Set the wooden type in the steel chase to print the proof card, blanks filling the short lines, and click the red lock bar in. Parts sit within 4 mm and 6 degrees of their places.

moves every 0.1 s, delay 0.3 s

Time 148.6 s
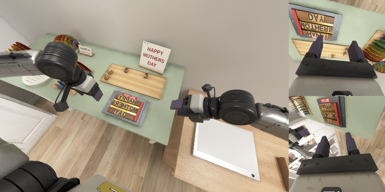C562 R530595286434571525566571475045e626558226 L441593302499600500406499535070e361548285

hold
hold
hold
hold
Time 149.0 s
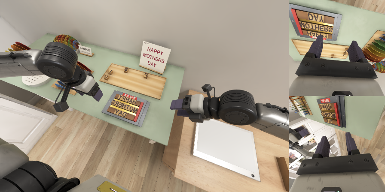C562 R530595286434571525566571475045e626558226 L441593302499600500406499535070e361548285

done
